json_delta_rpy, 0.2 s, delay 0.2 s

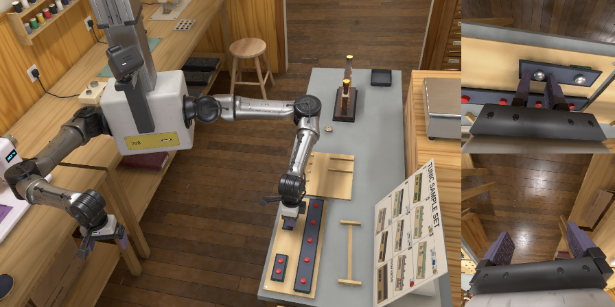R 576 -72 237, 0 0 -100, 0 -100 0, 94. L 388 510 40, -1 0 -100, -95 33 0, 28. Base. Camera 1348 426 1243, -74 -8 -66, 1 99 -12

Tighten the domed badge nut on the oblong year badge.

{"left": {"position": {"x": 0.1, "y": 0.0, "z": 38.8}, "grip": 0.91}}
